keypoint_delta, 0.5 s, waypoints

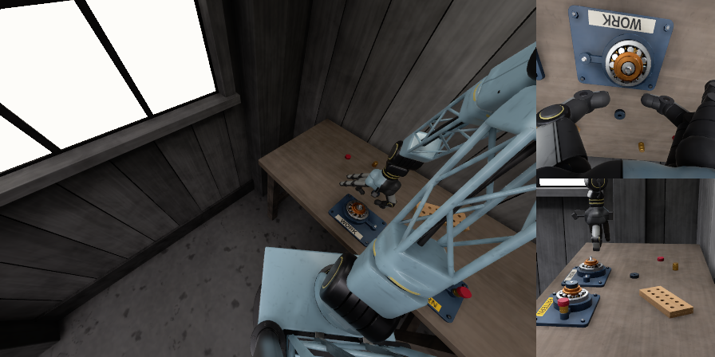R 455 706 400, 1 100 -1, -69 1 73, 48, tips 0 -37 158, 30 125 157, 0 35 160, -30 125 157. Base. Camera 1689, 0 81 58, 100 0 0

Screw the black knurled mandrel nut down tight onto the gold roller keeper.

R603540580516502518480500485t500500500i500501500m500501500r500500500 B500500500
